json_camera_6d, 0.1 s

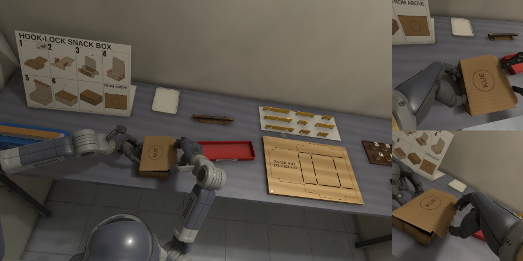R -67 92 913, -45 30 84, -4 -95 32, 51, tips 14 13 124, 24 79 125, 6 79 125, -9 40 66, -21 39 59. L -223 90 920, 52 63 58, 13 62 -78, 50, tips 15 -15 124, 23 -80 126, 7 -79 125, -10 -41 66, -21 -39 60. Base. Camera 884, 15 -56 -82
{"right": {"position": [-0.067, 0.092, 0.913], "rotation": [-0.893, -0.105, -0.438, -0.044, -0.947, 0.317], "gripper": 0.051, "thumb": [0.014, 0.013, 0.124], "index": [0.024, 0.079, 0.125], "middle": [0.006, 0.079, 0.125], "ring": [-0.009, 0.040, 0.066], "little": [-0.021, 0.039, 0.059]}, "left": {"position": [-0.223, 0.090, 0.920], "rotation": [0.846, -0.477, -0.240, 0.127, 0.617, -0.777], "gripper": 0.050, "thumb": [0.015, -0.015, 0.124], "index": [0.023, -0.080, 0.126], "middle": [0.007, -0.079, 0.125], "ring": [-0.010, -0.041, 0.066], "little": [-0.021, -0.039, 0.060]}, "base": [0.000, 0.000, 0.000]}

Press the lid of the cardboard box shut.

{"right": {"position": [-0.072, 0.090, 0.910], "rotation": [-0.897, -0.145, -0.417, 0.024, -0.959, 0.282], "gripper": 0.050, "thumb": [0.016, 0.015, 0.124], "index": [0.024, 0.079, 0.126], "middle": [0.006, 0.080, 0.125], "ring": [-0.010, 0.040, 0.066], "little": [-0.021, 0.040, 0.059]}, "left": {"position": [-0.222, 0.091, 0.921], "rotation": [0.846, -0.476, -0.241, 0.126, 0.616, -0.777], "gripper": 0.050, "thumb": [0.015, -0.014, 0.124], "index": [0.024, -0.079, 0.126], "middle": [0.007, -0.079, 0.125], "ring": [-0.010, -0.041, 0.066], "little": [-0.021, -0.039, 0.060]}, "base": [0.000, 0.000, 0.000]}
